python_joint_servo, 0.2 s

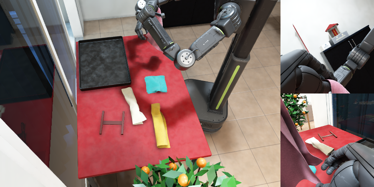R joints 64 6 -69 53 113 -65 -19, 512 120 190, -62 35 -71, 47 88 4, 23, tips 12 21 105, 20 57 105, 5 58 105, -8 33 56, -18 33 50. L joints 54 50 -36 103 132 -68 -40, 454 114 407, -17 -63 -76, -14 78 -61, 0, tips 11 -35 105, 21 -41 105, 3 -40 106, -8 -36 47, -18 -35 43. Torso joints 760. Base. Camera 293 1263 1161, 13 -58 -81, -97 -23 1
right.servo_j([1.110, 0.097, -1.205, 0.922, 1.975, -1.130, -0.324])
right.gripper.move(0.023)
right.move_thumb(0.012, 0.021, 0.105)
right.move_index(0.020, 0.057, 0.105)
right.move_middle(0.005, 0.058, 0.105)
right.move_ring(-0.008, 0.033, 0.056)
right.move_little(-0.018, 0.033, 0.050)
left.servo_j([0.941, 0.881, -0.634, 1.797, 2.300, -1.181, -0.694])
left.gripper.move(0.000)
left.move_thumb(0.011, -0.035, 0.105)
left.move_index(0.021, -0.041, 0.105)
left.move_middle(0.003, -0.040, 0.106)
left.move_ring(-0.008, -0.036, 0.047)
left.move_little(-0.018, -0.035, 0.043)
torso.move(0.760)
base.move(0.000, 0.000, 0.000)

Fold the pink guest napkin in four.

right.servo_j([1.100, 0.116, -1.253, 0.989, 1.990, -1.074, -0.296])
right.gripper.move(0.024)
right.move_thumb(0.012, 0.021, 0.104)
right.move_little(-0.017, 0.033, 0.050)
left.servo_j([0.942, 0.881, -0.634, 1.797, 2.300, -1.182, -0.693])
left.move_thumb(0.013, -0.048, 0.100)
left.move_index(0.018, -0.036, 0.104)
left.move_middle(0.004, -0.033, 0.103)
left.move_little(-0.018, -0.034, 0.043)
